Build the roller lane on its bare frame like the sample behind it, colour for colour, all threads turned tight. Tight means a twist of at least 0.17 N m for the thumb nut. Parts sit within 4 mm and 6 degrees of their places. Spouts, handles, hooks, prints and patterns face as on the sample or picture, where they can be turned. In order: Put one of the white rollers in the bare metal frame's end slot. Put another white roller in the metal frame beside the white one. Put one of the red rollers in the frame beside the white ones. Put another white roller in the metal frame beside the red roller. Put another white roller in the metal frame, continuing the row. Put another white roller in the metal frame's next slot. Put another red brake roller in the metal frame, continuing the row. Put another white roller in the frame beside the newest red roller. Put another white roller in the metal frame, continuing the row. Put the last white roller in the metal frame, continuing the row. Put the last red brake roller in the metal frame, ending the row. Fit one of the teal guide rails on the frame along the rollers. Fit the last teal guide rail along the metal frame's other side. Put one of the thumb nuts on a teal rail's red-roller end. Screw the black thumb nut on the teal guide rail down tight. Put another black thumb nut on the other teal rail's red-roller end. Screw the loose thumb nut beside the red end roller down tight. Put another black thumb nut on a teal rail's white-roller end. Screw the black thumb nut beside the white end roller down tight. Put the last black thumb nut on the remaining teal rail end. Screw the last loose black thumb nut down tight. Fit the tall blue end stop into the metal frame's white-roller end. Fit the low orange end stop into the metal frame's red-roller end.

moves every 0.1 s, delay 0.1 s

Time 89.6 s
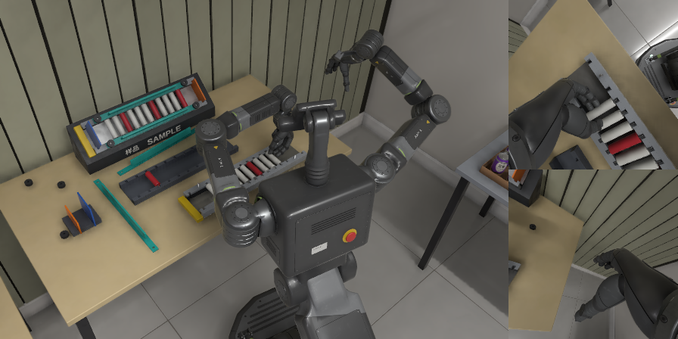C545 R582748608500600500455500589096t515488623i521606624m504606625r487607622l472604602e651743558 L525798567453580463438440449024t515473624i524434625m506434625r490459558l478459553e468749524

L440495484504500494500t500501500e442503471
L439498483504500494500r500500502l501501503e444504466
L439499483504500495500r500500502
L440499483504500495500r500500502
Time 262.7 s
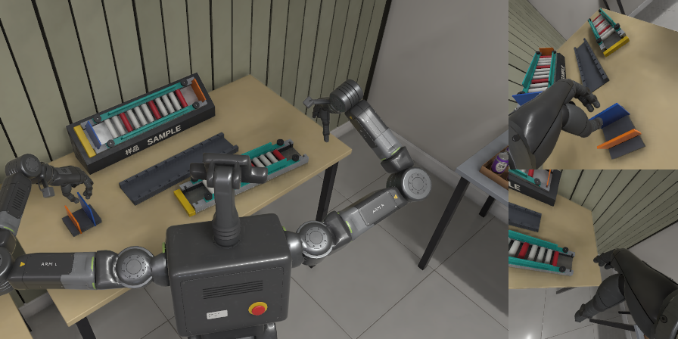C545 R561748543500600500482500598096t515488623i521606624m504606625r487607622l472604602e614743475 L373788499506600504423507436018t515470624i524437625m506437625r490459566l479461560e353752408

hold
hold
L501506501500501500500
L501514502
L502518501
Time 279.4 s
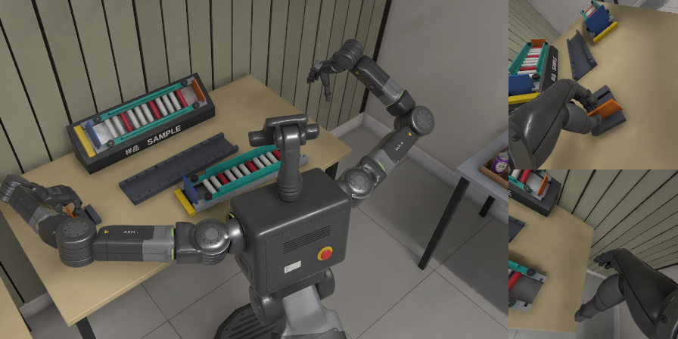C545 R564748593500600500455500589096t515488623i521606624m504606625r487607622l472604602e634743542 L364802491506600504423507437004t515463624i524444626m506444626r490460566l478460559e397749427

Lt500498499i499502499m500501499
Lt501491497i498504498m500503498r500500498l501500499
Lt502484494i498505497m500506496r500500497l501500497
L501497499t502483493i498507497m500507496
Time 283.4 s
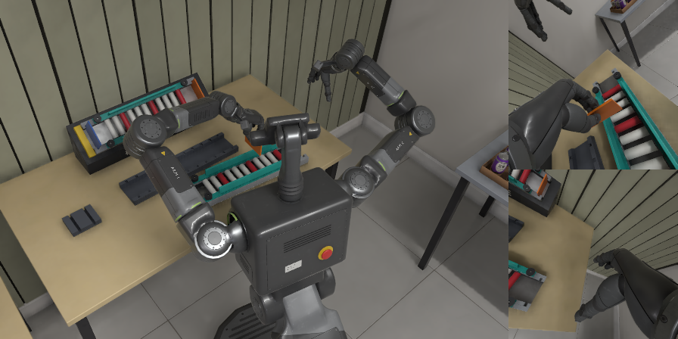C545 R564748593500600500455500589096t515488623i521606624m504606625r487607622l472604602e634743542 L510778561505600503417506444000t515461624i523446625m506446625r489457556l478458551e433716489

L555501525500501499500e549505530
L555500525501501499500e548513529
L555503524501501500500e547527531
L552509523501501500500e544537530
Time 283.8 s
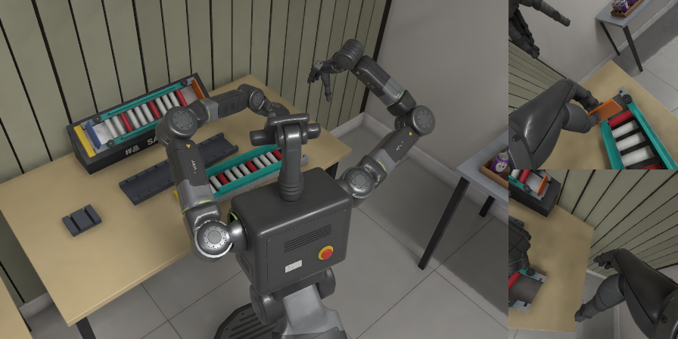C545 R564748593500600500455500589096t515488623i521606624m504606625r487607622l472604602e634743542 L533778571506600503416507445000t515461624i523446625m506446625r489457556l478458551e452719502

L544521520e539545526
L533532515e530547520
L519533508e517542513
L507527503e508530508
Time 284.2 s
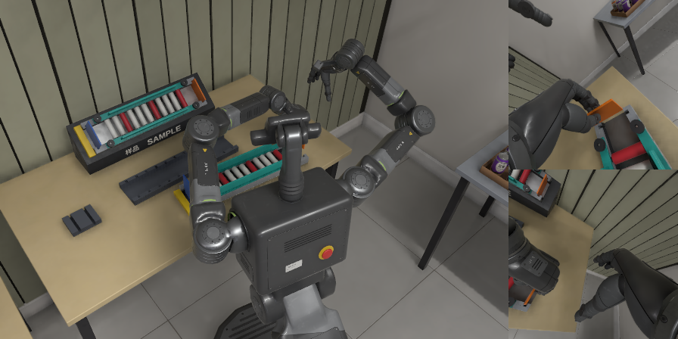C545 R564748593500600500455500589096t515488623i521606624m504606625r487607622l472604602e634742542 L549788579506600503416506446000t515461624i523446625m506446625r489457556l478458551e467735512

L500513500e501516503
hold
hold
hold
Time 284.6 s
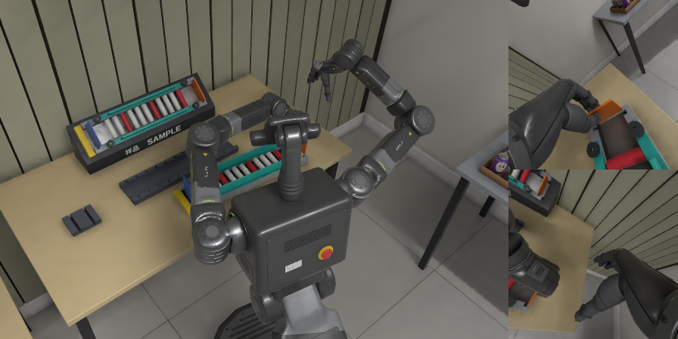C545 R564748593500600500455500589096t515488623i521606624m504606625r487607622l472604602e634743543 L550793580506600504416507446000t515461624i523446625m506446625r489457556l478458551e468743514

hold
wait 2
L498498498
hold
L498498498
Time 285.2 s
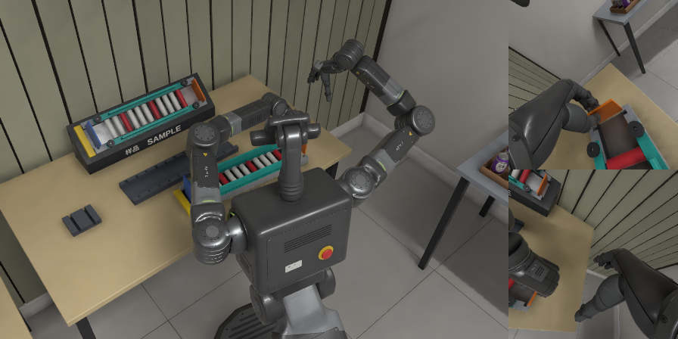C545 R564748593500600500455500589096t515488623i521606624m504606625r487607622l472604602e634743542 L550793580506600504416507446000t515461624i523446625m506446625r489457556l478458551e468743514

L499499498
hold
hold
L499500497
L498501496500500499500e498506501
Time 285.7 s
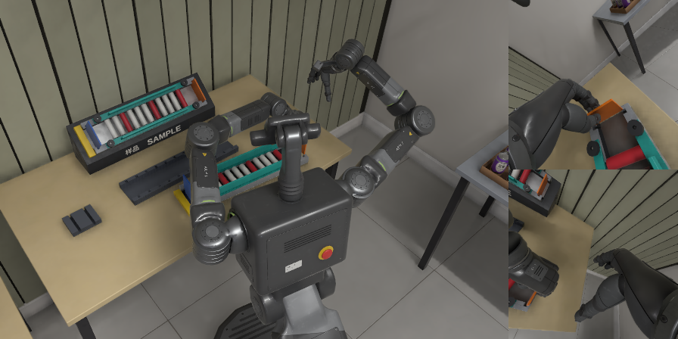C545 R564748593500600500455500589096t515488623i521606624m504606625r487607622l472604602e634743542 L549793579506600504416507446000t515461624i523446625m506446625r489457556l478458551e467743514

L497502496e496510501
L497502496500500498500e495511501
L498503497e498508501
L499505498
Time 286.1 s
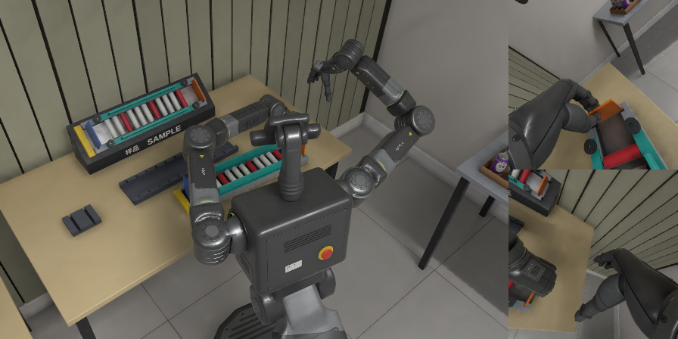C545 R564748593500600500455500589096t515488623i521606624m504606625r487607622l472604602e634743542 L549795578508600504416508446000t515461624i523446625m506446625r489457556l478458551e465745514

L500508498
L500512498e501512501
L500513498e501515501
L499511499e501515501
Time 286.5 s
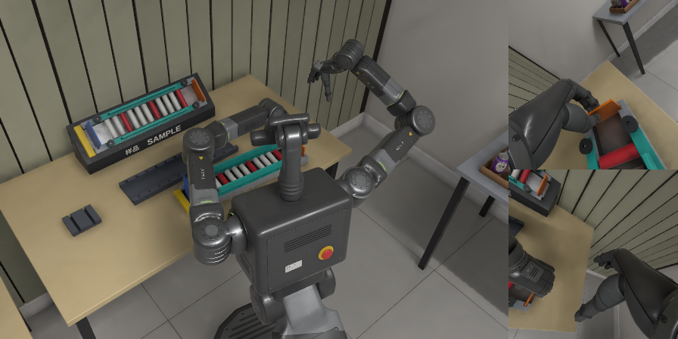C545 R564748593500600500455500589096t515488623i521606624m504606625r487607622l472604602e634743542 L549799578508600504416508446000t515461624i523446625m506446625r489457556l478458551e465748514

L499506499e502510501
hold
L500499498
hold
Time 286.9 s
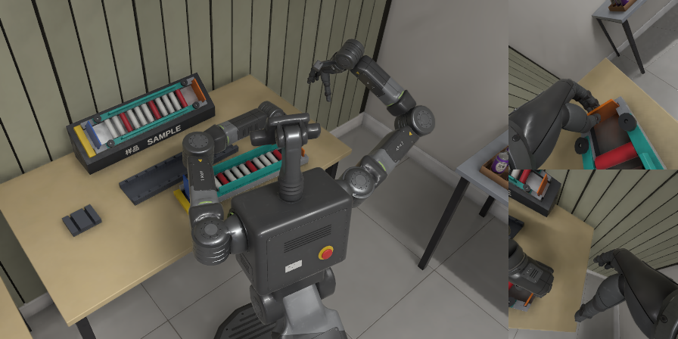C545 R564748593500600500455500589096t515488623i521606624m504606625r487607622l472604602e634743542 L549801578508600504416508446000t515461624i523446625m506446625r489457556l478458551e464752514

hold
Lt501493498i499504499m500504498
Lt501500500i500501500m500501500
Lt500501500i500499500m500499500
Lt500501500i500498500m500498500
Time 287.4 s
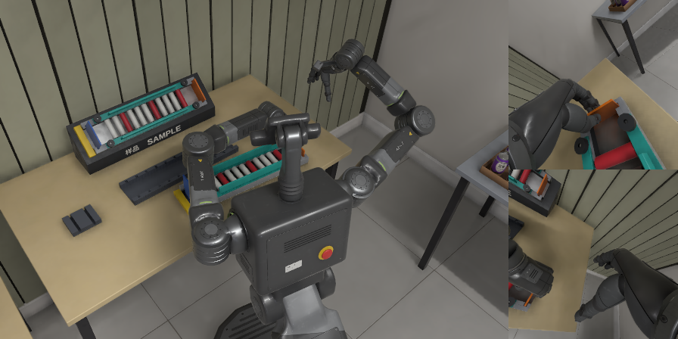C545 R564748593500600500455500589096t515488623i521606624m504606625r487607622l472604602e634743542 L549801578508600504416509446001t515462624i523446626m506446625r489457556l478458551e464752514

Lt500501500i500497500m500497500
Lt500502500i500497500m500497500
Lt500506500i500494500m500494500r500500503l501502502
Lt500505500r500501504l500501502
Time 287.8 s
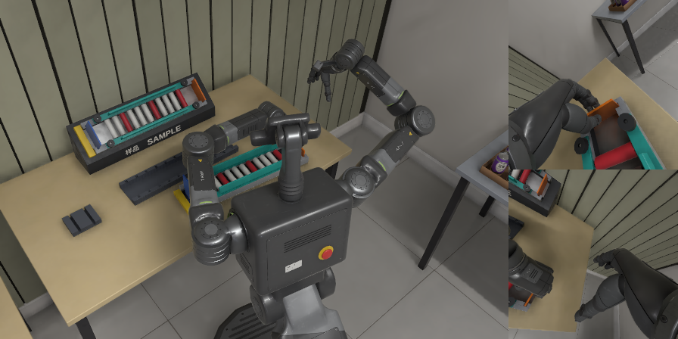C545 R564748593500600500455500589096t515488623i521606624m504606625r487607622l472604602e634743542 L549801578508600504416508446006t515464624i524443626m506443626r489457556l478458551e464752514

Li500496500m500496500r500502507l500501504
Lr500501504l500501503
Lt500501500r500500504l501502505
Lr500500502l501501504
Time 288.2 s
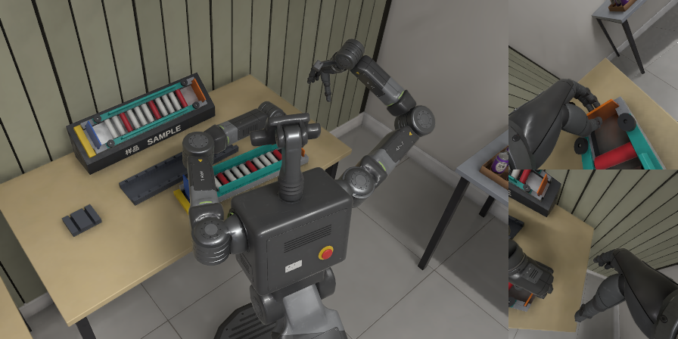C545 R564748593500600500455500589096t515488623i521606624m504606625r487607622l472604602e634743542 L549801578508600504416508446016t515468624i524438626m506437626r490459562l478459555e464752514

L499495499r500500502l501501504
L499487499r500500502
L495476496
L486466490r500501501
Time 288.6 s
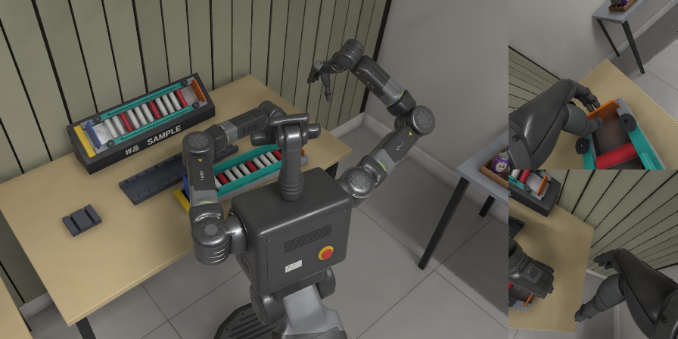C545 R564748593500600500455500589096t515488623i521606624m504606625r487607622l472604602e634743542 L548800578508600504416508446017t515469624i524437626m506437626r490459565l479461559e464751514

L474461484t500506500i500494500m500495500
L463464478t500511500i500489500m500489500e461477486
L457470474t500516500i500484500m500484500
L455474472t500514500i500486500m500486500
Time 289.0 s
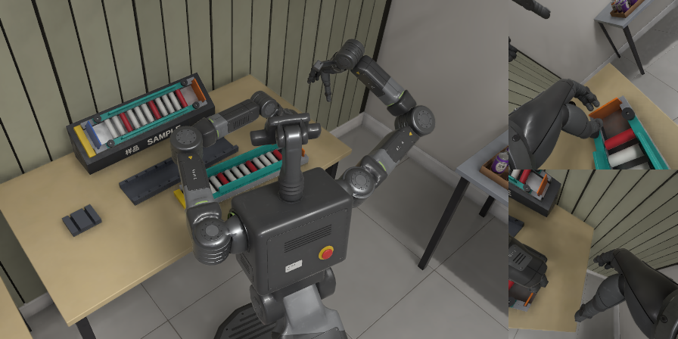C545 R564748593500600500455500589096t515488623i521606624m504606625r487607622l472604602e634743542 L540787573508600504416509446027t515474624i524432626m506432626r490460566l479461560e454744511

L454475471
L454477471e458490474
L454477472e461489472
L455477472
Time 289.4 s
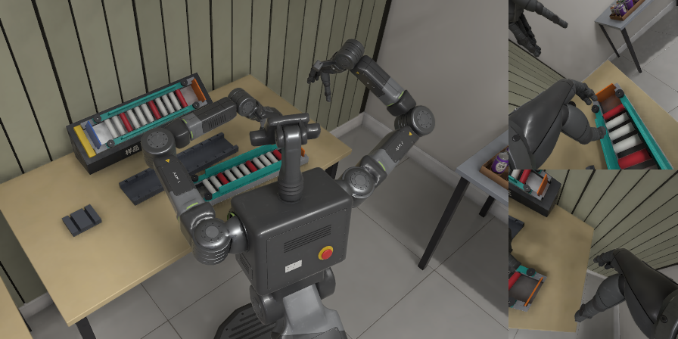C545 R564748593500600500455500589096t515488623i521606624m504606625r487607622l472604602e634743542 L522777563508600504416509446054t515487624i524419626m506419626r490460566l479461560e436739501

L463480476
L472486482
L484492490
L493496495
